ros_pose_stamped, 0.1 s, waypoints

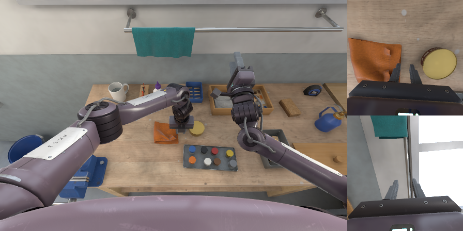R 602 -221 383, 98 0 18, -18 0 98, 37. L 507 -38 21, 3 0 -100, 0 -100 0, 24. Base. Head 0 56. Camera 128 -3 739, 56 0 -83, 0 -100 0
right_pose: {position: {x: 0.6016, y: -0.2208, z: 0.3835}, orientation: {x: 0.454, y: 0.454, z: 0.540, w: 0.544}}
right_gripper: {position: 0.0370}
left_pose: {position: {x: 0.5075, y: -0.0383, z: 0.0215}, orientation: {x: 1.000, y: -0.001, z: 0.017, w: 0.002}}
left_gripper: {position: 0.0242}
base: {forward: 0.0000, left: 0.0000, turn_left: 0.000}
head: {pan: -0.001, tilt: 0.978}

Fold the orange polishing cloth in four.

right_pose: {position: {x: 0.6016, y: -0.2206, z: 0.3835}, orientation: {x: 0.454, y: 0.454, z: 0.540, w: 0.544}}
left_pose: {position: {x: 0.5071, y: -0.0417, z: 0.0220}, orientation: {x: 1.000, y: -0.001, z: 0.017, w: 0.003}}
base: {forward: -0.0002, left: 0.0005, turn_left: 0.000}
head: {pan: -0.005, tilt: 0.977}
